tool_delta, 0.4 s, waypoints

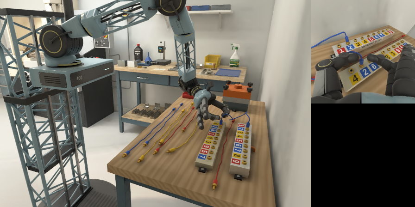R 303 392 875, 47 39 -79, -85 -2 -52, 21, tips 0 -24 157, 30 114 166, 0 20 160, -30 110 168. Base. Camera 1350, 0 35 94, 100 0 0

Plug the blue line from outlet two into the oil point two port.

R500500500500500500497t500503502i500510491m500498500r500513489 B500500500
